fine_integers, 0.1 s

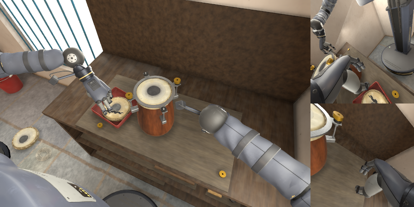R 513 -228 212, 0 0 -100, 100 -10 0, 42, tips 15 18 124, 24 76 126, 6 76 125, -10 40 66, -22 39 59. L 413 192 215, 0 0 -100, 32 95 0, 42, tips 15 -18 125, 24 -76 126, 6 -75 125, -10 -40 66, -21 -40 59. Base. Camera 143 -209 789, 53 29 -80, 43 -90 -4
51323,-22806,21220,-23267,-21102,-1,4221,1484,1836,12445,2382,7564,12573,616,7551,12522,-962,4012,6580,-2164,3942,5932,41302,19194,21524,-5106,-30972,-12,4218,1490,-1835,12460,2408,-7560,12551,582,-7544,12486,-1016,-4037,6583,-2121,-3957,5912,0,0,0

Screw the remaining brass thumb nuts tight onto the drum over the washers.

48668,-26698,16806,-22988,-21404,1,4244,1504,1853,12446,2383,7649,12577,603,7622,12592,-964,4000,6572,-2079,3863,5995,40699,21681,16912,-3205,-31225,-10,4211,1555,-1833,12460,2405,-7567,12548,586,-7550,12482,-1023,-4001,6552,-2085,-3962,5916,-5,-1,-1
